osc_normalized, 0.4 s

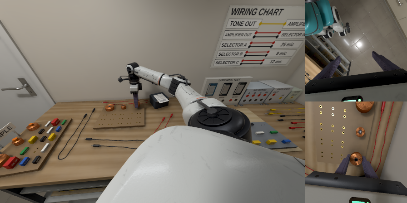R 478 -574 917, 0 0 -100, 50 -87 0, 47. L 270 330 1142, 0 0 -100, 0 100 0, 128. Base. Head -64 35. Camera 108 -79 1358, 36 -74 -57, -90 -44 0

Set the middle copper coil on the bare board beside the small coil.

[-0.001, -0.003, -0.122, 0.000, 0.000, 0.000, 0.42, 0.000, 0.000, 0.000, 0.000, 0.000, 0.000, -1.00, 0.000, 0.000, 0.000, 0.000, 0.000]
